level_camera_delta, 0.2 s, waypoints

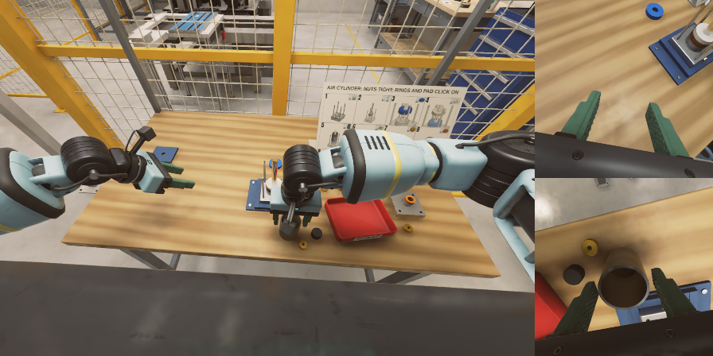R 62 486 239, -1 100 0, -100 -1 7, 66. L -231 429 342, 48 77 42, 66 0 -75, 56. Base. Camera 557, 0 78 62, 100 0 0

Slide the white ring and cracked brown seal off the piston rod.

R500477500500499499500 L501500500500500500500 B500500500
